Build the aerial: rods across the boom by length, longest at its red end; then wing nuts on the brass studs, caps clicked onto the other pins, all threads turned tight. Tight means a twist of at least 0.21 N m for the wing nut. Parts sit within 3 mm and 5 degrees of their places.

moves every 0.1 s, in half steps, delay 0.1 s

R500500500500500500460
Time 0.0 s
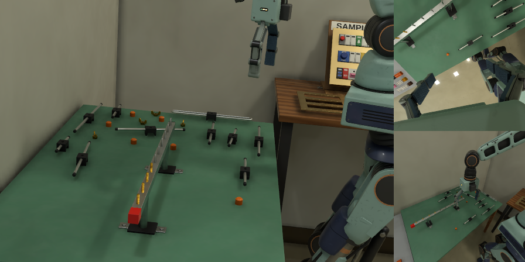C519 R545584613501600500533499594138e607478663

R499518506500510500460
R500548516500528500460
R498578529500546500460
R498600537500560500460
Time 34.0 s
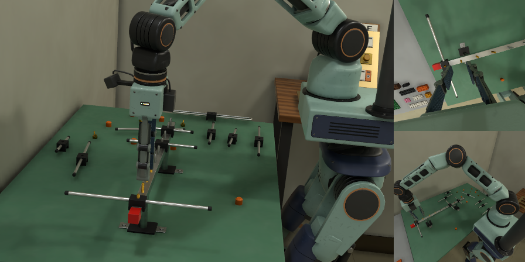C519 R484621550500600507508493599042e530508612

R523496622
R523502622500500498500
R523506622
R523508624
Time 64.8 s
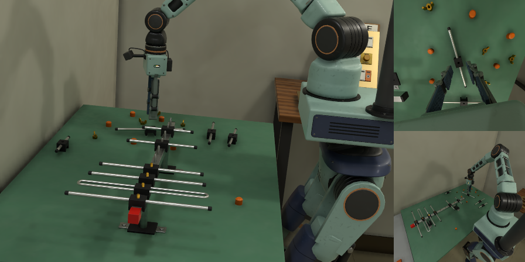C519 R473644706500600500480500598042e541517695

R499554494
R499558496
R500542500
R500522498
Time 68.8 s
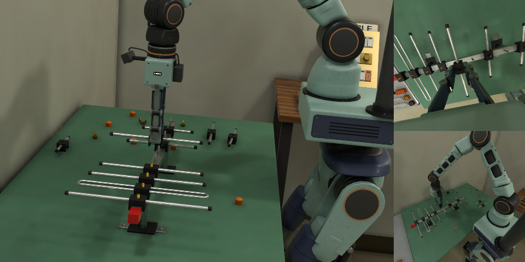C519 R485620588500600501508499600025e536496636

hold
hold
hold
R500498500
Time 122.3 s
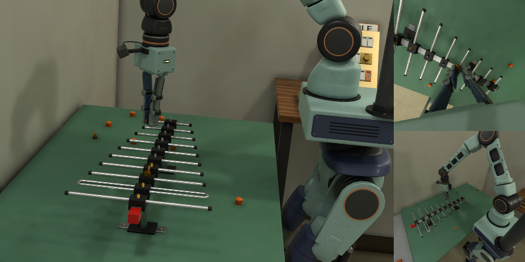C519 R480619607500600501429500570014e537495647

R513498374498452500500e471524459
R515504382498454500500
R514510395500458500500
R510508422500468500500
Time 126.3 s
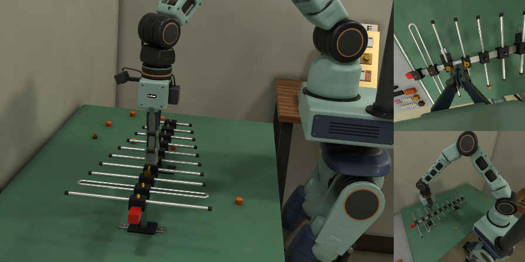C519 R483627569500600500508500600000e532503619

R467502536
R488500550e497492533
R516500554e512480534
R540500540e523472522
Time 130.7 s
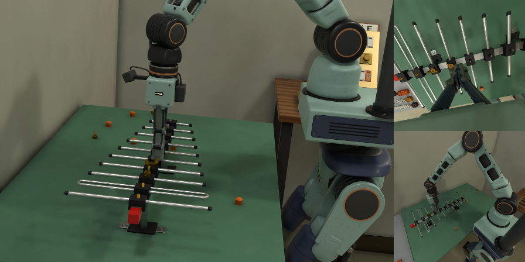C519 R488627579500600500508500600000e536498624

R487484487
R480492476
R483498477
R489502486
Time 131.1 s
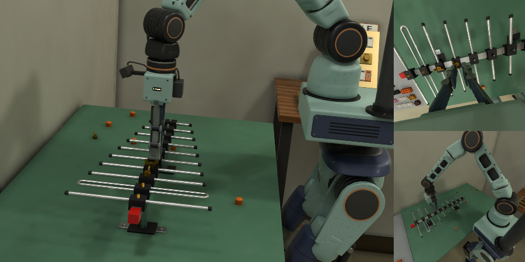C519 R485625575500600500507500600030e535499623

R495500495
R498500498
hold
hold
R500518498500494500500e486512501
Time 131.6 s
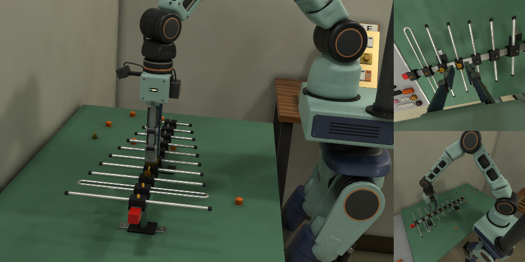C519 R484625574500600500507500600032e534500623

R500534498502488500468
R500526500
R502508500
hold
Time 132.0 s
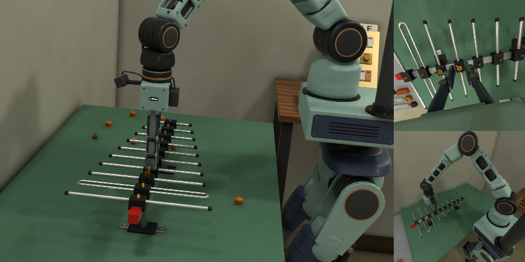C519 R484630574500600501502499600017e531502622

hold
hold
R500500500498506500500
R500500500498542500500
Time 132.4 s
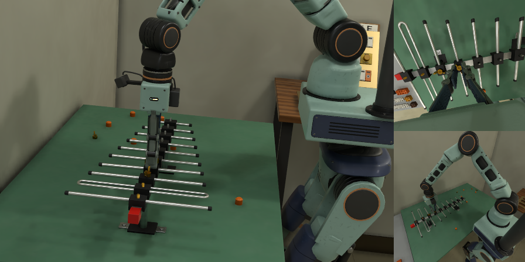C519 R484630574500600500503500600013e532502622

R500500498500582500500
R500500498500598500500
R500500498500602500500
R500500500498604500500
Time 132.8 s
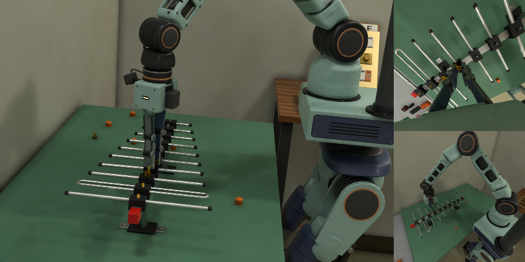C519 R484630574500600500558500581013e535501616

R500500500498602500500
R500500500500600500500e515498476
R500498498500602500500
R500498500500602500500
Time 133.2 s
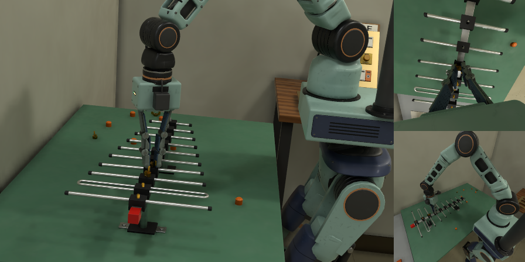C519 R484630574500600500598500517013e539500610

R500498498500596500500
R500498498500560500500
hold
hold
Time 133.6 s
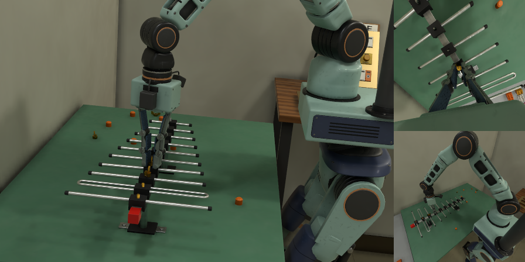C519 R484630574500600500593500464013e541500606

R500498500500502500500
R500498498500504500500
R500498498500516500500
R500498498500526500500
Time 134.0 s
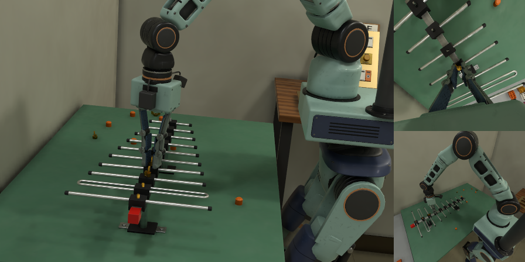C519 R484630574500600500591500460013e541500606

R500498498500520500500
hold
hold
R500498498500502500512
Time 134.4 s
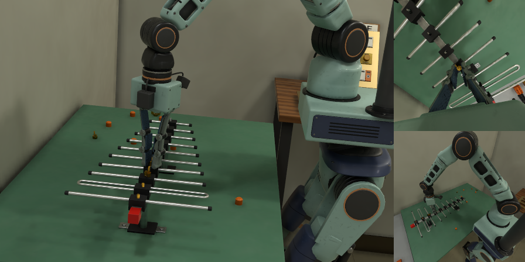C519 R484630574500600500588500453014e541500605

hold
R500500500500502500500
hold
hold
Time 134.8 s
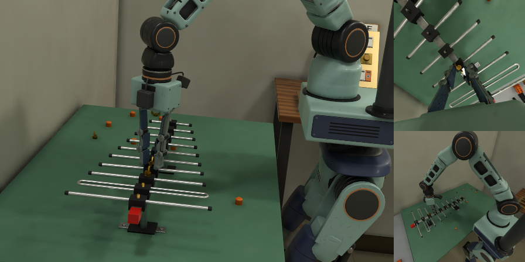C519 R484630574500600500588500452026e542500605

hold
R501474504500500500506
R500450510500498500500
R499446541500488500500
R496460577500480500500
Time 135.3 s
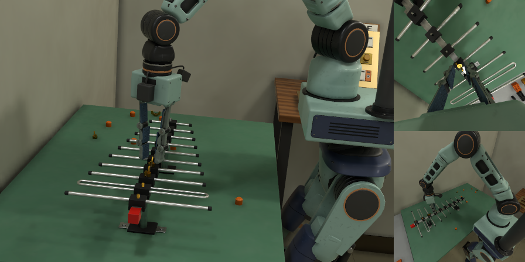C519 R484623576500600500588500453032e545496609

R495474606500472500500
R494488622500466500500
R493498628502464500500
R494504630502464500500e494488567
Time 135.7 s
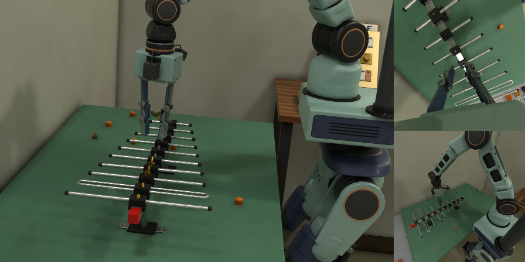C519 R483619599500600500597500474032e547490623

R494510630502464500500
R494512630502464500500
R493514628502464500500
R493516626502464500500
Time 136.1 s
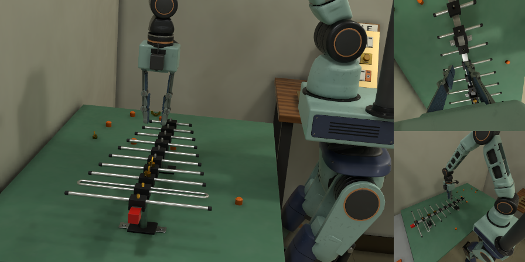C519 R482621628500600500600500501032e545489637

R495518626502464500500
R495518628502464500500
R495520628502464500500
R493522628502466500500
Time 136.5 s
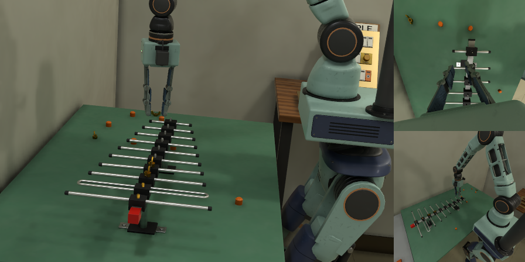C519 R480624656500600500596500528032e542492650

R493522628502464500500e488526576
R493522628500464502500
R495524626500466502500
R493526626502464500500
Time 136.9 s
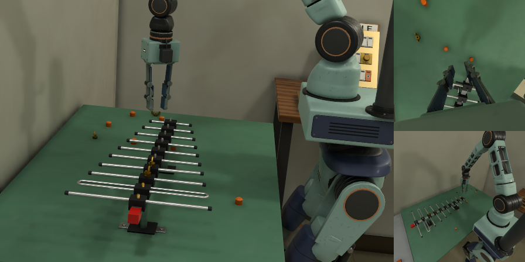C519 R479629684500600499585500552032e539499668

R493528624502464500500
R495528626502466502500
R494528624502466502500
R494528624502464500500
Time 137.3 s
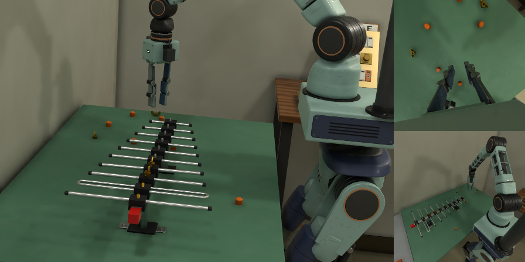C519 R477636711500600500569500573032e538510684

R493530624502464500500
R493532624502466502500
R494530614500468502500
R494528604502470502500
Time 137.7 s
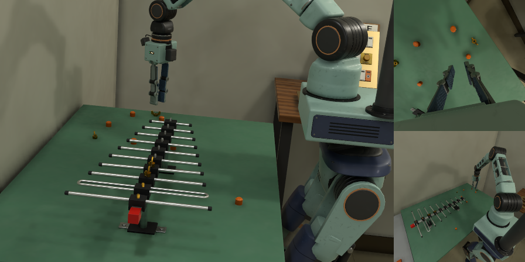C519 R476642738500600500548500588032e538526699

R494522577502478502500
R496514548502486500500
R497506523
hold
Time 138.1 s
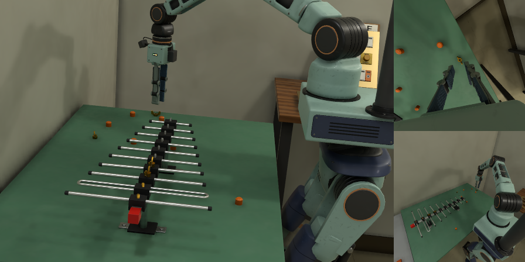C519 R475646753501600499534500594032e537538705

hold
hold
hold
hold
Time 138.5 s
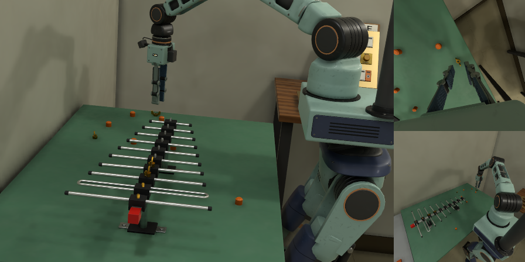C519 R475647753500600500534500594032e537537704

R496530499500496500500
R491558498500492500500
R493562497500494500500
R498542498
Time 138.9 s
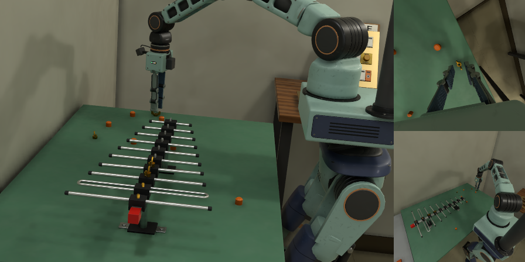C519 R474656753501600500531500595032e535544705

R500522500
hold
hold
hold
R500502500500500500468
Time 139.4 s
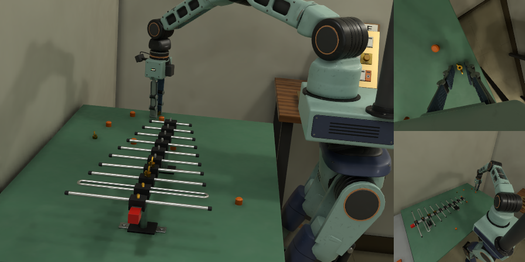C519 R474659753500600500531500595032e535546705

hold
hold
hold
hold
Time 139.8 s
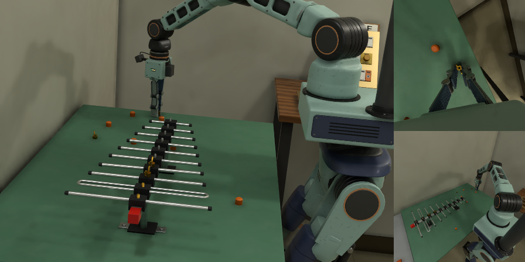C519 R474659753500600500531500595014e535546705

hold
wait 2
R500474484500496500500
R502446463500492500500e514434489
R503432430500486500500
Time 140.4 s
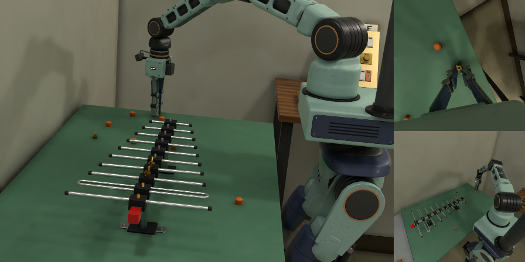C519 R474653749500600500528500596014e536539704

R503438403500480500500
R502448389500476498500
R505452382498474498500
R504458380498474498500
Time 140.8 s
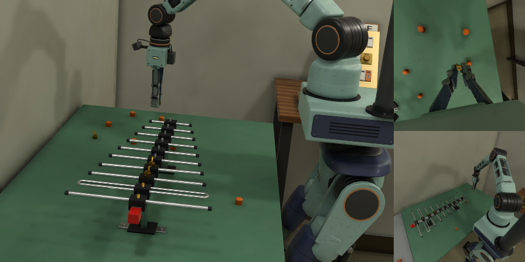C519 R475641726499600501511499599014e539518694

R505462382498474498500
R504466378498474498500
R504470376498474498500e510452453
R504472380500476498500e509460455
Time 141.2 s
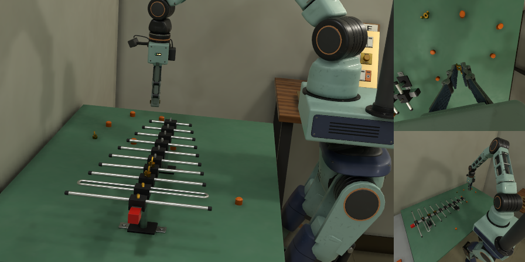C519 R476633700499600501491499600014e541505683

R504472378498474498500
R504474376498474498500
R504476378498474500500
R504478376500474500500
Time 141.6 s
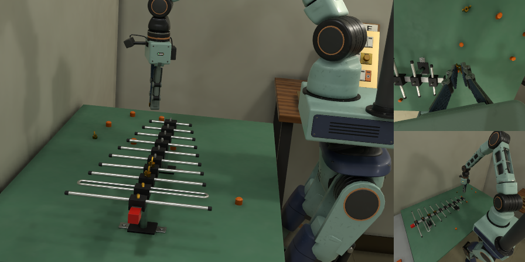C519 R477628673499600500472500596014e543498671

R504480376500474498500
R504482378500474498500
R504482376498474500500
R504484376498474500500
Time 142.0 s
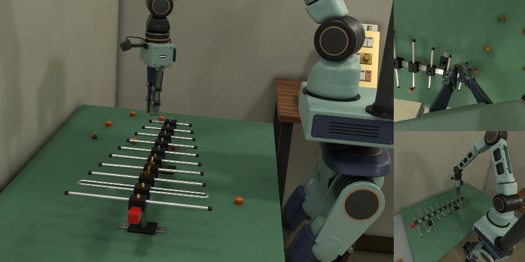C519 R478623646500600501453499589014e542494660

R505486374498472498500
R503486374500472498500
R503486374500474500500e485506460
R505490374498474500500e481510459
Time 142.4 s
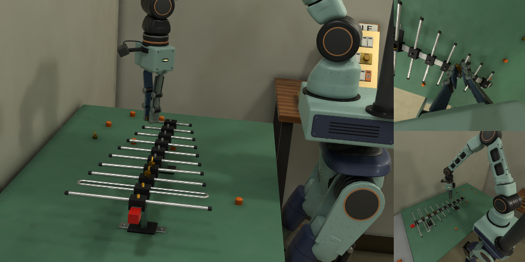C519 R479620619500600501436499577013e539494650

R506492376498474500500e480512455
R503492374498472500500
R504494376500472500500
R505496374498474500500
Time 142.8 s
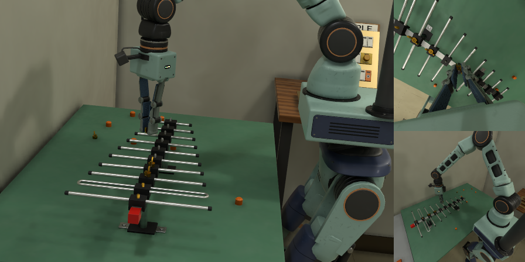C519 R480618592500600501422500562013e534497639

R505498374498474500500
R504502376500474500500
R504504378500474500500
R503506385498474500500
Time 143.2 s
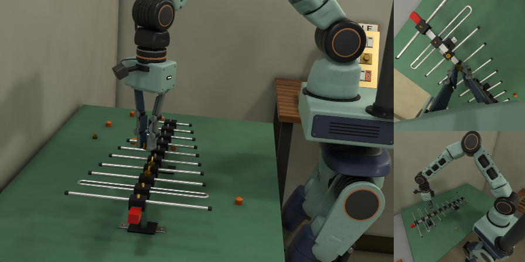C519 R481619564501600501411500546013e528505625

R504506397498478502500
R502506426498484502500
R502504452498490500500
R499502478
